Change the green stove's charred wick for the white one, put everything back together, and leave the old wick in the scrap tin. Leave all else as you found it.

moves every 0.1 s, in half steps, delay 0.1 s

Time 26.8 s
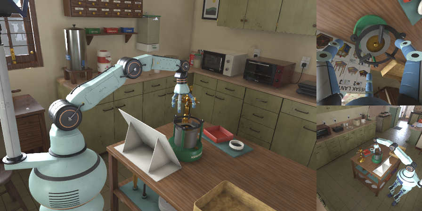C522 R543639584510599489566485426131t500426647i564537646m437537646e467571541

R500544500
R500538500500498498500
R500536500
R500530500500500500500
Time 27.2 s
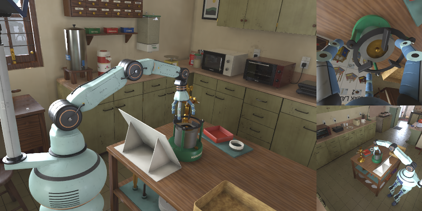C522 R544649584511599488566484426131t500426647i564537646m437537646e467573542

R498518500
hold
hold
Rt500506500i494497500m506497500
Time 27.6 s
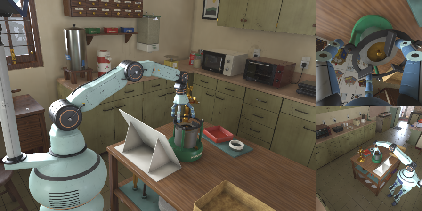C522 R543654584511599488566484426131t500426647i564537646m437537646e468574542

Rt500512500i489494500m511494500
Rt500511500i489494500m511494500
Rt500501500i489494500m510494500
R502500500t500505501i490494501m511492501
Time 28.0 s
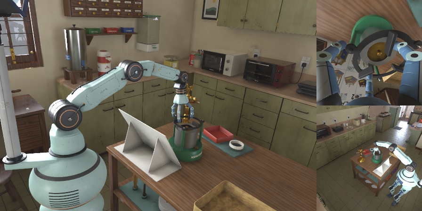C522 R543654584511599488566484426113t500434647i555532646m445533646e468574542

Rt500521502i473484499m529482499
Rt500538498i459475492m543474491
Rt500540497i460475491m543473490
Ri464474491m540471490
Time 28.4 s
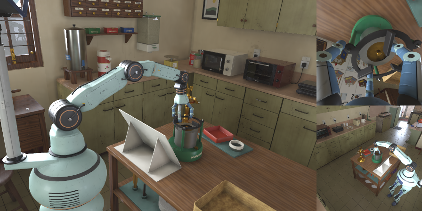C522 R544654584510599489566485426105t500433647i547530647m451532647e468575542

Ri466474491m539470490
Rm539469489
Ri466473490m538468489
hold
R498498500i467473491m537467490
R498486500
R496470501t500537498i469473491m536467490
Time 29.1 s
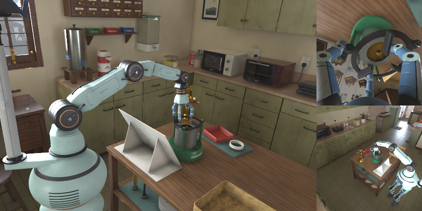C522 R544653584510599489565485426104t500433647i546529647m450531647e468575542

R496454501
R493444504t500536498i471476492m535467490
R478440519498494498500t500535499i473481494m534466491
R461442538498490498500t500533499i477485495m531467492
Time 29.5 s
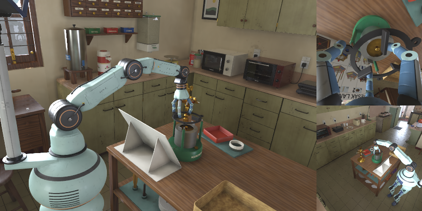C522 R543644585510599489566485426103t500432647i545523648m450531647e467572541

R441472557498486498500t500531500i480487496m528468493
R429502566498482498500t500530501i483488497m527469494
R425522568498482500500i485489497m526470494
R424524571500482500500t499529501i486490498m525470495
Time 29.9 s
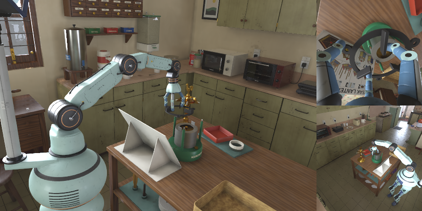C522 R530641598512599489574484435103t500430646i544522648m448529647e460568546

R425524568500482500500t499530501i487490498
R423522569500482500500
R425524568498482500500t499530501i489491498m525470494
R427526568498482500500
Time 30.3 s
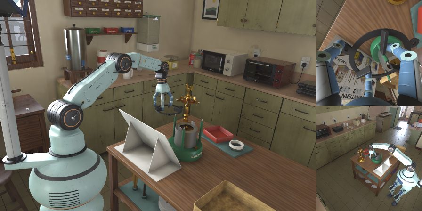C522 R514647613513599491582484445103t500430646i544522648m447528647e452568553

R429536566500482500500t499531501i489490498m526470494
R435548558500484498500
R449568545500488498500
R464584533500492500500
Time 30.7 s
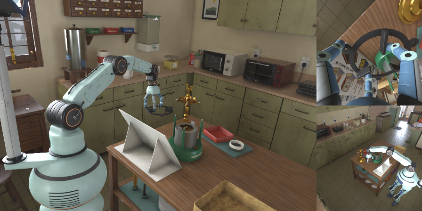C522 R499657627514599492588484456103t500430646i544522648m447528647e445573561

R483596516500494500500t499532501i490490498
R493604506t499532501m527470494
R498604498t499532501i491490498
R500598498t499532500m527470493
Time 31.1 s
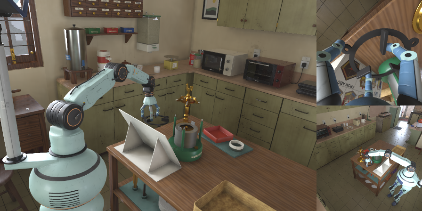C522 R496679631513599492590484459103t500430646i544522648m448528647e445584566

R500598498t499532500i491490498
R500592500t498533501m527470493
R500574498t498533501i491490498
R500550498t498533501i492490498
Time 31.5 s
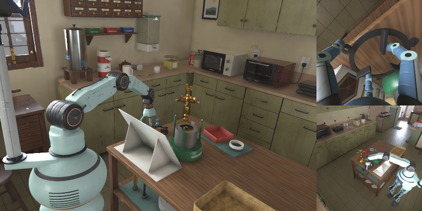C522 R496700630513599492590485459103t500429646i544522648m448528647e446597569

R500532500t498533500
R500520500t498533500m528470493
R500510500t498533500
Rt498533501i493490499m528471493
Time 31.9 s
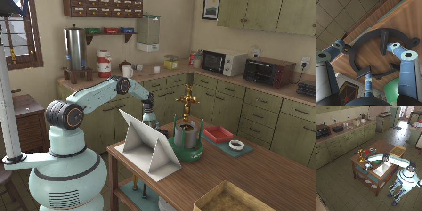C522 R496706631514599493590485459103t500429646i544522647m448528647e447603570

Rt498532501
Rt498532501i494490499m527471494
R500508498t498524502i495493499m524482497
Rt499508502i498497500m507492500
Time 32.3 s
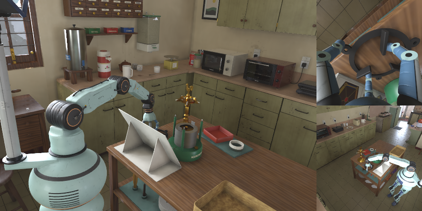C522 R496706631513599494590486459104t500429646i544522647m448528647e447603570

Rt500499500i501500500m499500500
Rt500497499i502501500m496500500
Rt500496499i504502500m495501500
Rt500489499i522515499m484509500
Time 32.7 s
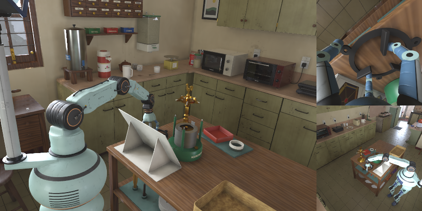C522 R496707630514599493590485459109t500426646i547523647m446530647e447604570

Rt500492500i520515499m486509499
Rt500501501i513511499m494505499
Rt500506501
Rt500506501i500501500
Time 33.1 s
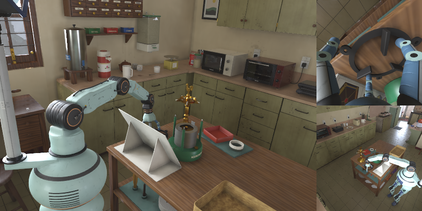C522 R496707630514599492590484459136t500423646i566537647m435537647e447604570

R500498500
R500482500
R500462500t500495500i505503500m494504500
R500444500t500493500
R503436495502502500500t500495500
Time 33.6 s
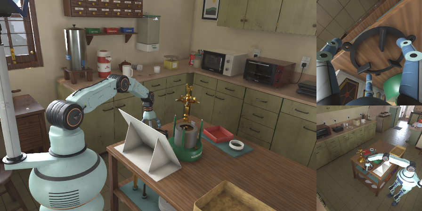C522 R496702630514599492590484459142t500421646i569539647m431540647e447601570

R522436479511510495500i501501500
R540444458520516489500
R550448448526520486500
R550450448527520485500
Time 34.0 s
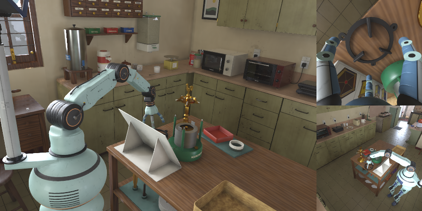C522 R502688625519598502585484450142t500418646i571541647m429541647e447584565

R550454448528520487500
R551454447528522487500
R550456448526522486500
R550454448526520486500
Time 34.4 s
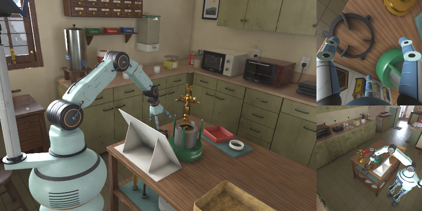C522 R513678613531593518574488434142t500418646i571541647m429541647e449566554

R555450444524522488500
R559448443519524496500
R559450445506524507500
R560450447494524520500
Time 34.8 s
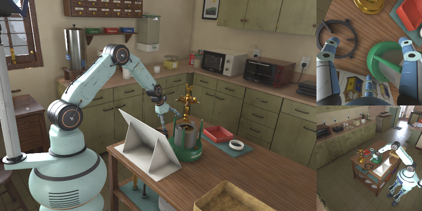C522 R525667601540588526561496421142t500418646i571541647m429541647e450556544

R558448450490522527500
R556450450488522527500
R556452450486522528500
R557452452486522528500
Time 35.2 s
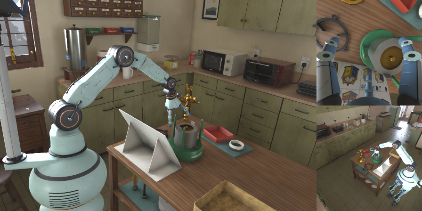C522 R537656589526596514548500412142t500418646i571541647m429541647e457556537

R559454452486522528500
R557462452488522527500
R546498459489518523500
R536536467492512518500
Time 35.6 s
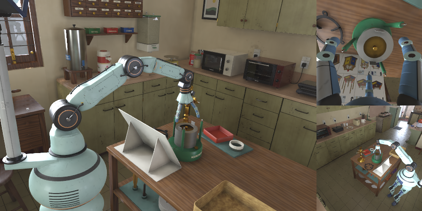C522 R549647578507600503533500406142t500418646i571541647m429541647e469567534

R520550481494508512500
R505542495
R498522500
R498508500
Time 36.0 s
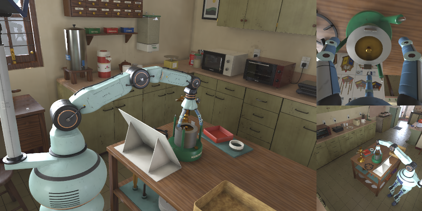C522 R552657575500600499528500404142t500418646i571541647m429541647e477581534

hold
hold
R500516500
R500532500
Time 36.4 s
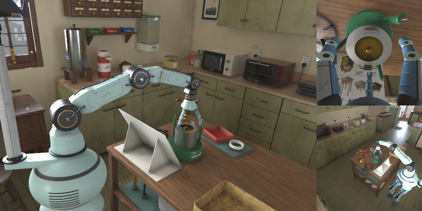C522 R552657575500600499528499404142t500418646i571541647m429541647e477581534

R500542500
R500542500
R502538500
R500534500
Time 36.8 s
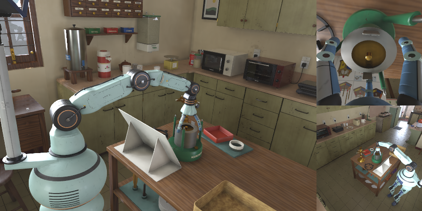C522 R552666575500600499528499404142t500418646i571541647m429541647e477584535

R500520500
hold
R500500500
Rt500506500i496497500
hold
Rt500505500i496498500
Rt500499500i496498500
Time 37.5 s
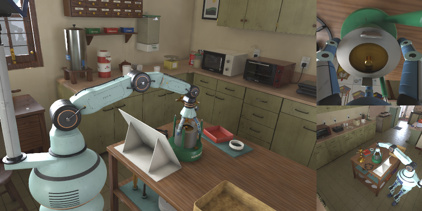C522 R552669575500600499529499404142t500423646i567538647m428541647e478585535

hold
Rt500513504i484491504m519489506
Rt500529504i464480503m539478506
Rt500541502i449471497m552470501
Rt500541501i448471496m546473500
R500502500500498500500i448470496m544473501
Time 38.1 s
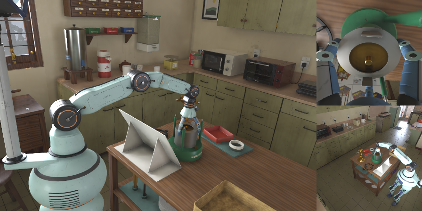C522 R552669575500600500528500404132t500425647i564536647m437537649e478585535

Rt500539501m543473501
R500502500500500500500
Ri450470497
Rt501538502i452471497m542473501
